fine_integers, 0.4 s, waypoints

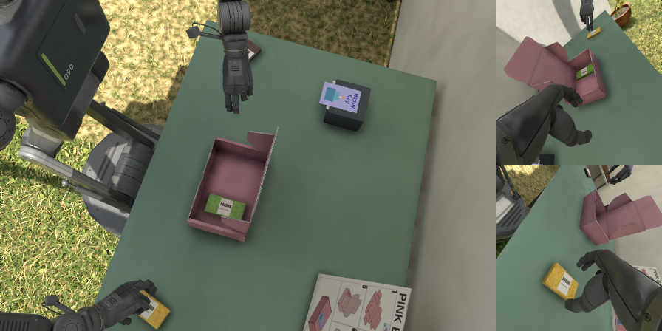R 314 -453 67, 35 -11 -93, 31 95 0, 70, tips 15 4 125, 24 89 125, 6 89 125, -10 40 66, -21 39 60. L 377 134 161, 7 2 -100, -31 95 -1, 58, tips 14 -10 124, 24 -83 125, 7 -83 125, -10 -40 66, -21 -39 59. Base. Camera 544 -383 1153, -7 32 -94, 96 29 3
31419,-45306,6722,4298,27316,-836,6996,1508,414,12471,2373,8929,12528,619,8892,12509,-969,4015,6577,-2115,3891,5977,37734,13359,16140,-4840,30346,68,5784,1447,-1032,12448,2354,-8311,12543,672,-8320,12508,-954,-4014,6584,-2114,-3880,5918,0,0,0

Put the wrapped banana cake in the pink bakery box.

31408,-45245,6758,4298,27322,-838,7040,1510,386,12469,2370,8949,12527,616,8911,12511,-974,4006,6577,-2090,3894,5981,39953,20122,17284,-5788,30867,19,5844,1461,-1054,12448,2349,-8360,12541,669,-8337,12511,-958,-4005,6587,-2088,-3908,5897,8,-6,-2
